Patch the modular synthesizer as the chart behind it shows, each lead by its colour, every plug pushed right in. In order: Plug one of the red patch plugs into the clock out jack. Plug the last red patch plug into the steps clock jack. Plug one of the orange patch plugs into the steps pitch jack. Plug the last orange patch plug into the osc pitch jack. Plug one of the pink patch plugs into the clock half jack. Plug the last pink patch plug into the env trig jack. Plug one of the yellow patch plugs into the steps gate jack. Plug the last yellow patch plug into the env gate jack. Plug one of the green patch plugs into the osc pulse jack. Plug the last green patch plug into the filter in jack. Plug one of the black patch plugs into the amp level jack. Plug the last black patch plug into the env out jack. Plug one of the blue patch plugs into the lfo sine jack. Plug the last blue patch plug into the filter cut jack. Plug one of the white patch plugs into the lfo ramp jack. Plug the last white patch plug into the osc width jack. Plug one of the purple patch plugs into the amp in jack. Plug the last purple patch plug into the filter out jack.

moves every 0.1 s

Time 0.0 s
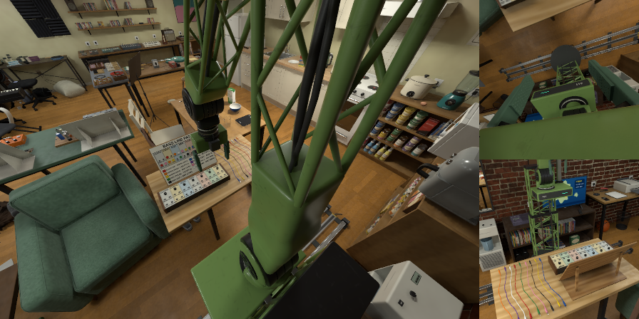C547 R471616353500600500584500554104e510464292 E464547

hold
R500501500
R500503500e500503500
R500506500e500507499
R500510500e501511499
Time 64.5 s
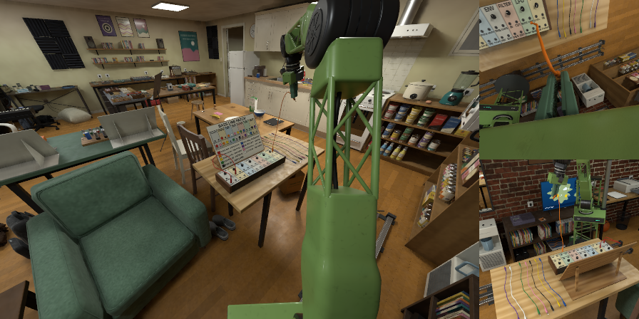C535 R570558472525597507574476563009e548495352 E498535

R500501500
R499507499
R496516497
R489528492501500502500
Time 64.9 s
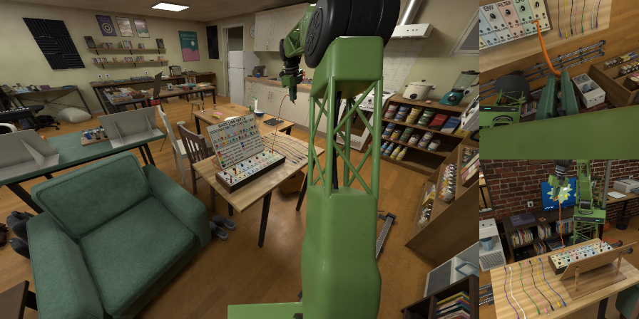C535 R569563471525597508574476563009e547494351 E498535

R481538487502500504500
R472543481504499506500
R464545478505499508500
R458541473506499511500
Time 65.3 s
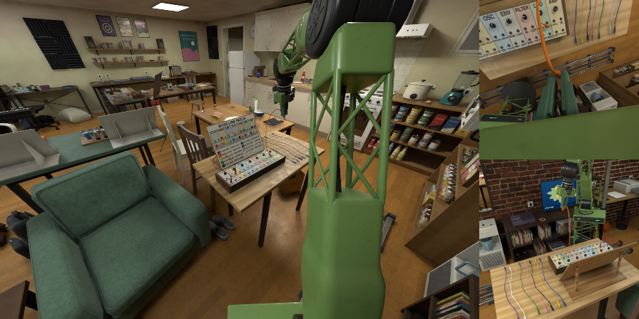C535 R556582463515598514575479562009e544490344 E498535

R454540472507499512500
R452538471508499513500
R451538472508499514500
R452539473508499514500
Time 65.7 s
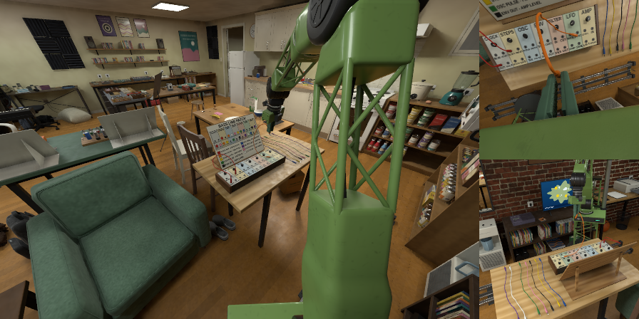C535 R535599450497597526578486561009e540484333 E498535

R452539474508499514500
R459534479507499512500
R465529483506499511500
R468527485505498510500
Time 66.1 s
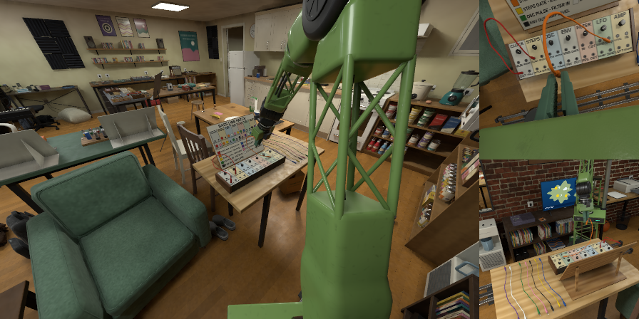C535 R517614441481591536579493561009e537483330 E498535

R476522488504499507500
R483518491503499505500
R485516491503499505500
R486515492503500505500
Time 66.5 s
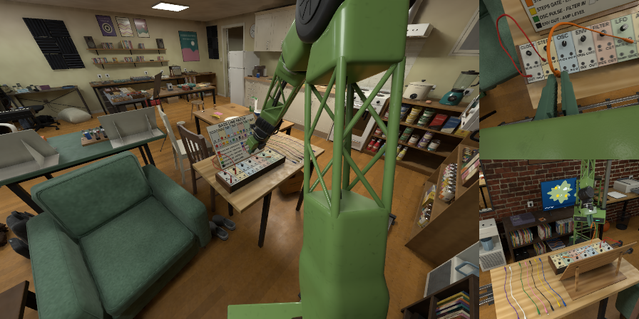C535 R509622437473588540579496562009e535483331 E498535

R486515492503500505500
R488516491502499504500
R490517490502499503500
R492518489502500503500
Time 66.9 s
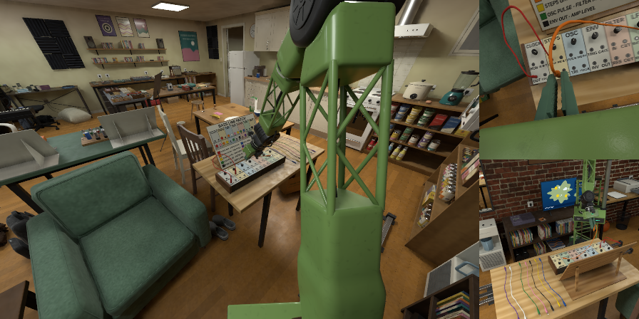C535 R505629433468585543578498562009e533485334 E498535

R493519489502500503500
R493519489502499503500
R496522488501500503500
R501529487
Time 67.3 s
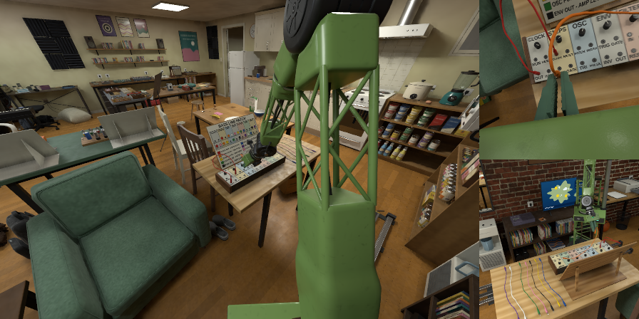C535 R502638428465582545579500562009e532487339 E498535

R503534487501500501500
R500535493
R495534502
R489527511
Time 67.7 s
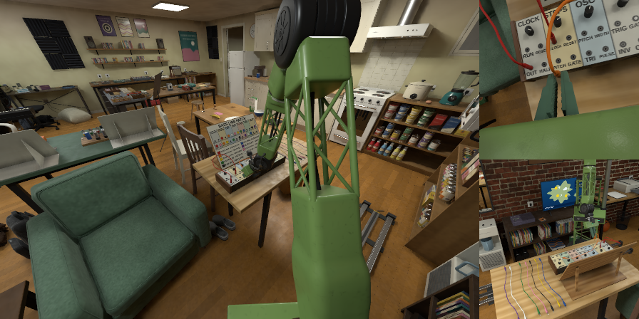C535 R502652426464582545578500562009e530494351 E498535

R485514517
R487504516
R491501512
R495499507
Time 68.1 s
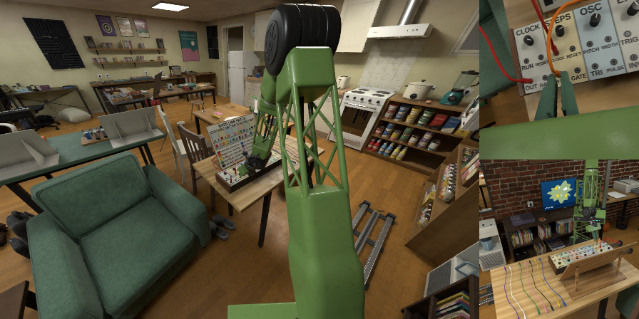C535 R496656433464582545578500562009e527498357 E498535

hold
hold
hold
hold
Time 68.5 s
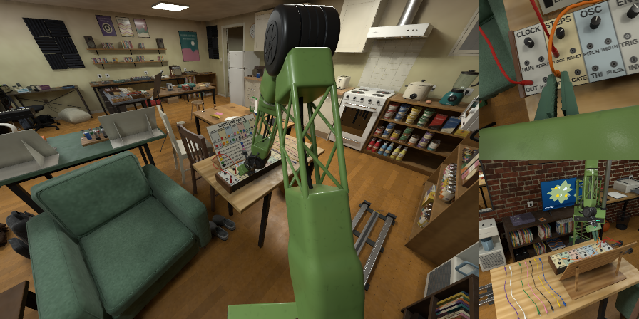C535 R496656433464582545578500562009e526499357 E498535

hold
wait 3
R501501500
R501502500
R500503500
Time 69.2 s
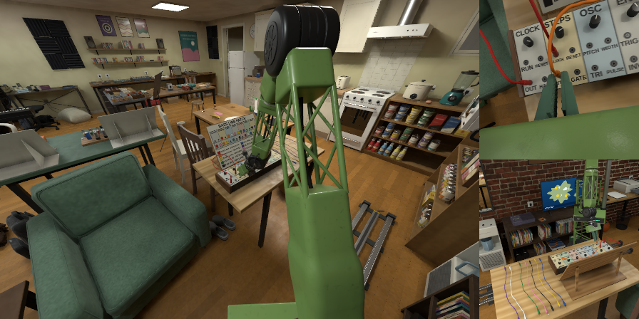C535 R496656433464582545578500562009e527499357 E498535

R500504500
R500505500
R500506500
R500506500
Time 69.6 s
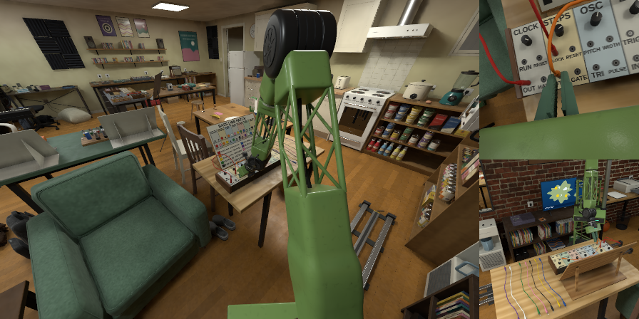C535 R496658433464581546578500562009e526500359 E498535

R500506500
R500507500
R500507500
R500508500
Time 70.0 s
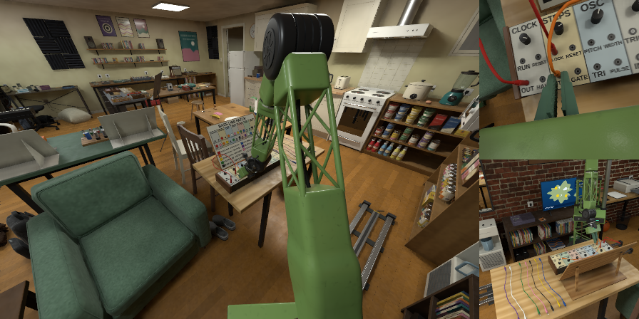C535 R496660433464581546578500562009e526501360 E498535

R500509500
R500505500
R500502500
hold
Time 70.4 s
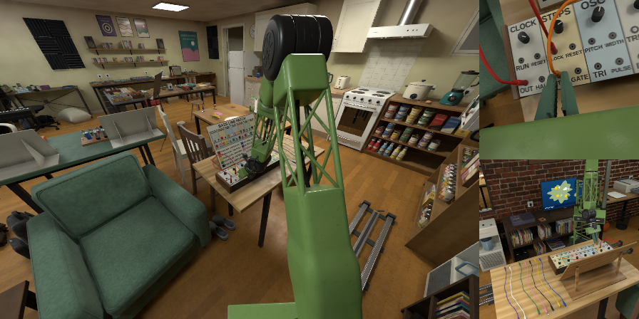C535 R496660433464581546578500562009e526502361 E498535

hold
R500500500500500500500
hold
hold
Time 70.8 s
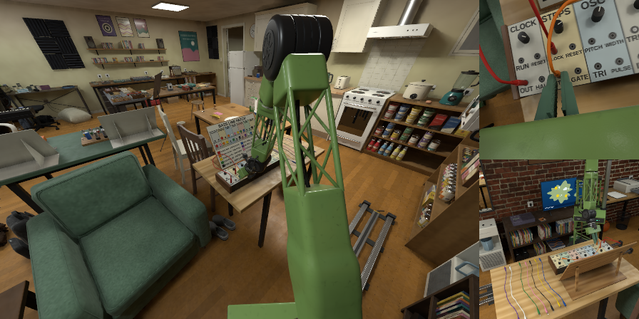C535 R496660433464581546578500562009e526502361 E498535

hold
R500500500500500500510
R500500500500500500509
hold
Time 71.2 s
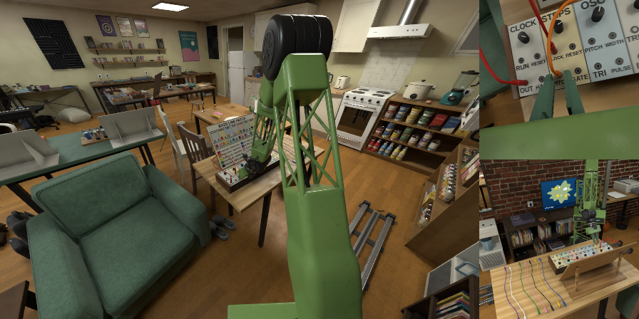C535 R496660433464581546578500562018e526502361 E498535

hold
R501499500
R502496498499500499500
R505490494
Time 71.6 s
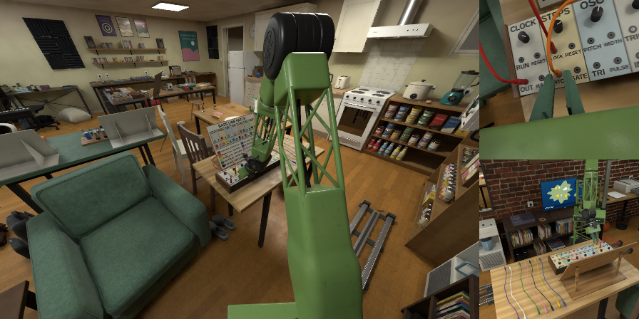C535 R497660433464582545578500562018e526501360 E498535

R510479488499499498500
R514473485499499497504
R514478490499498496500
R511487498498497495500
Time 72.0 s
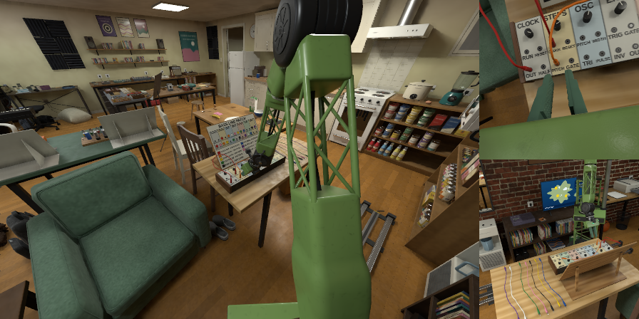C535 R503650428467584543577497564022e530493349 E498535

R511491502497496494500
R510491502497496493500
R508494503498496494500
R506498505498496494500
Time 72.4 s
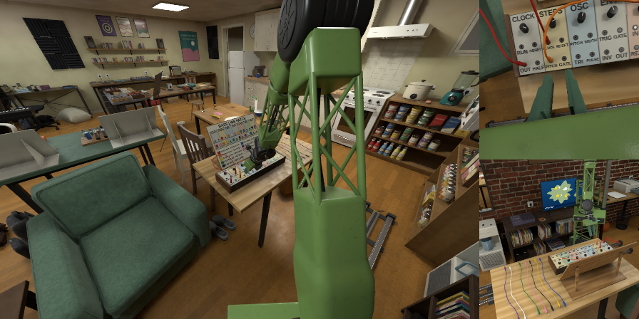C535 R506646429473588538572493569022e531491346 E498535

R506501507498497494500
R504502507498497494500
R504501507498496495500
R505500506498496495500
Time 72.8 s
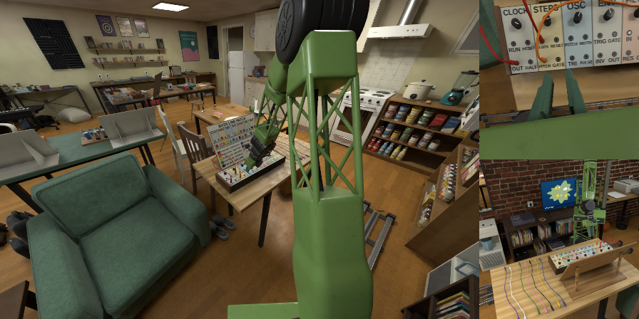C535 R509647432478592534568489573022e531492347 E498535

R506500506498497494500
R505500507498497494500
R505501507498496494500
R506501508498496494500
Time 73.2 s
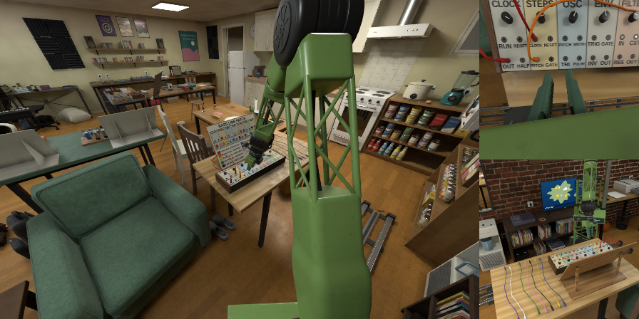C535 R511647435484594531563486576022e530493349 E498535

R506501508498496493500
R507501509498495492500
R506501509497495492500
R507501510497496493500
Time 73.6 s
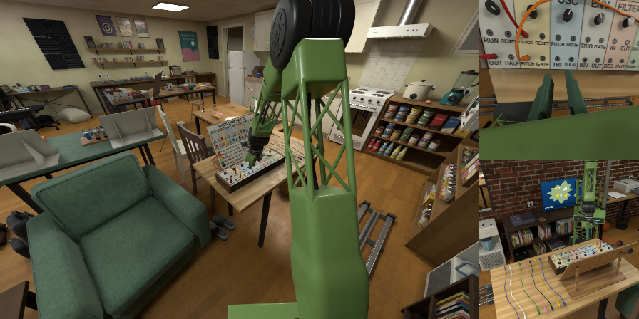C535 R514647439493596525555482582022e529495352 E498535

R507501510497496493500
R510500514496493489500
R513501519495490484500
R517501524494488481500
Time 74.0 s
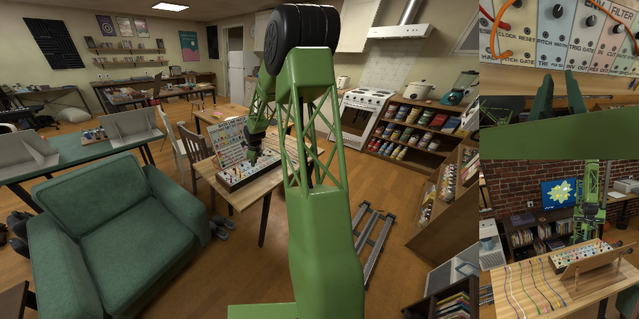C535 R518647445506598520544480588022e526499357 E498535

R521499529493486478500
R523499532492485476500
R522499533492485475500
R522498534492485475500
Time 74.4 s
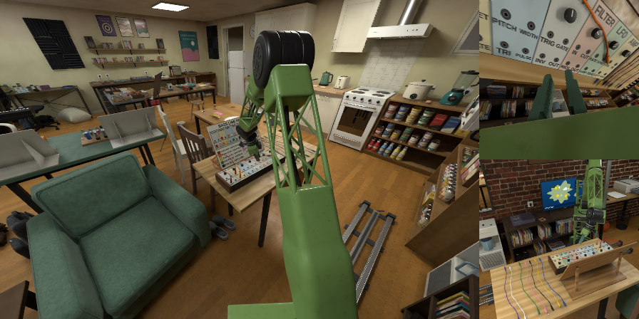C535 R529647460538592512513481597022e521508368 E498535

R522498534491485475500
R522497534491485475500
R520497532492485477500
R517497528494487479500
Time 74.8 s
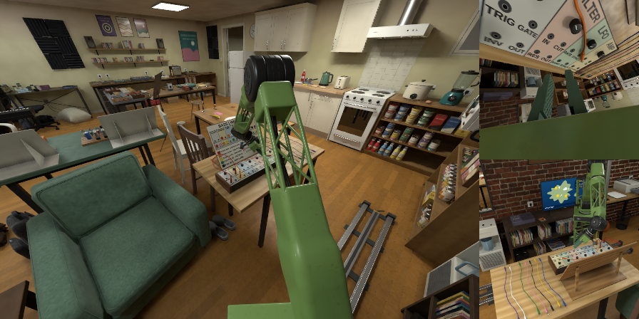C535 R538645474564575513487494599022e516520380 E498535

R512497520496491485500
R506499513497494491500
R504499505498497495500
hold
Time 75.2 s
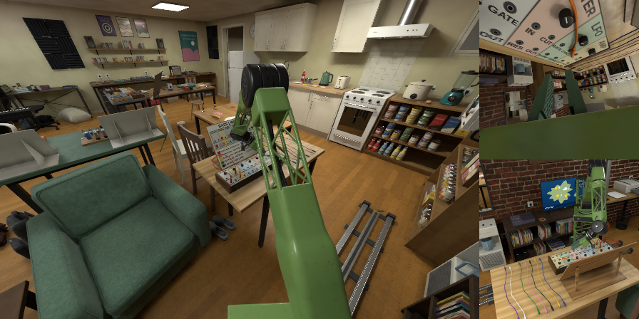C535 R541645479572568515479500598022e514525385 E498535

R500500500
hold
R501501501
R504503504501500499500
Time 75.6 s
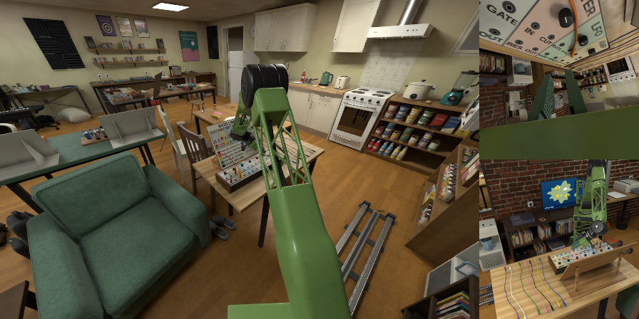C535 R541645479572567515479500598022e514525385 E498535

R509506509501500497500
R517511517501500495500
R524515523501500494500
R524520524501500494500
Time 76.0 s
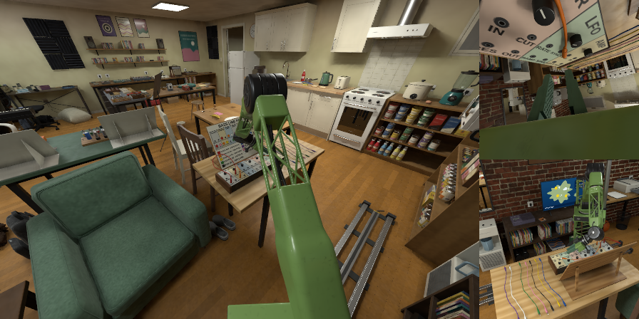C535 R549650487577562516480500598022e516532391 E498535

R520520520502500494500
R512519512
R505517506501500498500
R502512502
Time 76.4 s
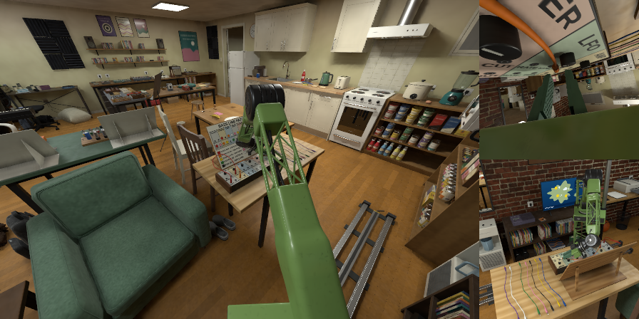C535 R554658492580557517480500598022e518541398 E498535

R500508500
R500503500
hold
hold
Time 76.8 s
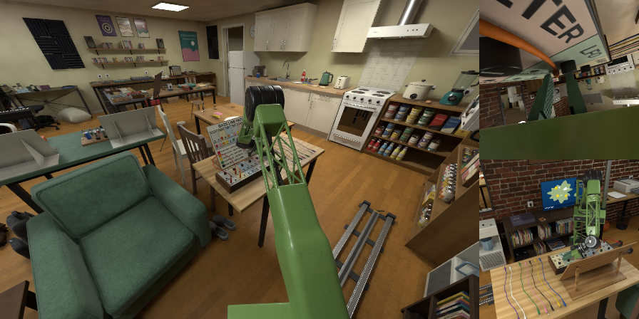C535 R554659492580557517480500598022e517542399 E498535

hold
R499501498499500500497
R498502498499500500478
R498502499
hold
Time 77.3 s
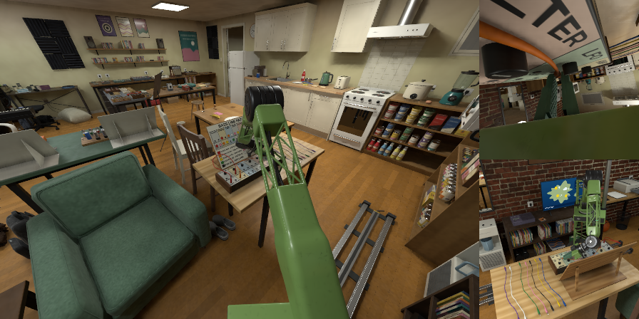C535 R553660491580558516480500598010e517543400 E498535

hold
hold
hold
R500497500
R499493500500501501500
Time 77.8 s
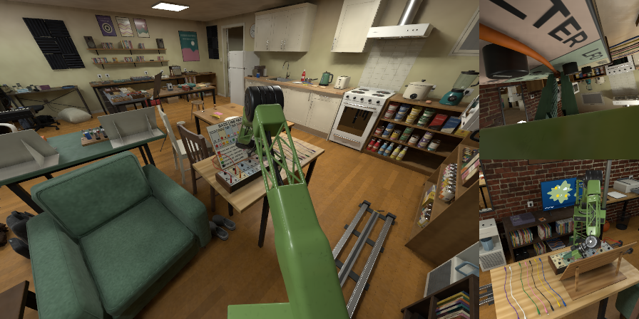C535 R553660491580558516480501598009e517542399 E498535

R499487499502503505500
R498483499503505509500
R495482496505508514500
R490485492507511519500
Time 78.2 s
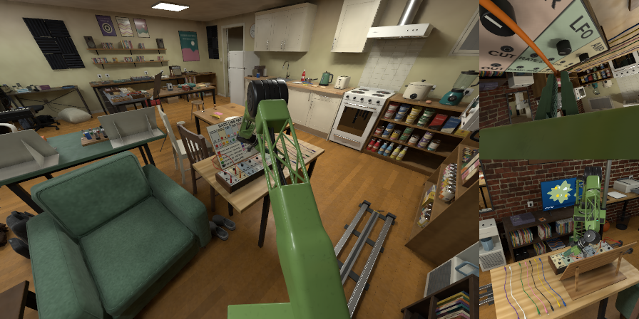C535 R552653490573567513488494599009e520536395 E498535

R485490485508512523500
R479494480508513524500
R474496476508513524500
R471498473508513525500
